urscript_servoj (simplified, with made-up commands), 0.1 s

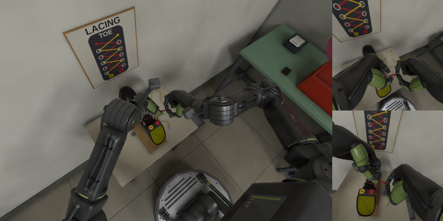R joints 70 35 -63 126 40 -93 101, 481 -55 242, 20 42 -88, 95 -30 6, 0, tips 17 38 106, 19 51 108, 6 44 67, -10 41 60, -21 40 54. L joints 74 23 -54 94 77 -84 70, 492 -22 269, -38 -53 -76, -92 17 34, 6, tips 15 -32 124, 15 -62 126, 6 -44 75, -10 -40 66, -21 -39 59. Torso joints 236. Base. Camera 314 154 800, 27 -34 -90, -62 -78 11
right: servoj([1.2253, 0.6192, -1.0928, 2.1913, 0.6943, -1.6169, 1.7669])
right: rq_move(255)
right: set_thumb([0.017, 0.038, 0.106])
right: set_index([0.019, 0.051, 0.108])
right: set_middle([0.006, 0.044, 0.067])
right: set_ring([-0.010, 0.041, 0.060])
right: set_little([-0.021, 0.040, 0.054])
left: servoj([1.2862, 0.4064, -0.9387, 1.6395, 1.3368, -1.4621, 1.2155])
left: rq_move(239)
left: set_thumb([0.015, -0.032, 0.124])
left: set_index([0.015, -0.062, 0.126])
left: set_middle([0.006, -0.044, 0.075])
left: set_ring([-0.010, -0.040, 0.066])
left: set_little([-0.021, -0.039, 0.059])
set_torso([0.236])
set_base([0.000, 0.000, 0.0000])

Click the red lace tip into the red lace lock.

right: set_thumb([0.018, 0.041, 0.105])
right: set_index([0.019, 0.048, 0.106])
right: set_ring([-0.010, 0.042, 0.059])
right: set_little([-0.021, 0.041, 0.053])
left: servoj([1.2638, 0.4089, -0.9381, 1.6645, 1.3203, -1.4400, 1.2385])
left: rq_move(238)
left: set_index([0.015, -0.061, 0.126])
left: set_little([-0.021, -0.039, 0.058])
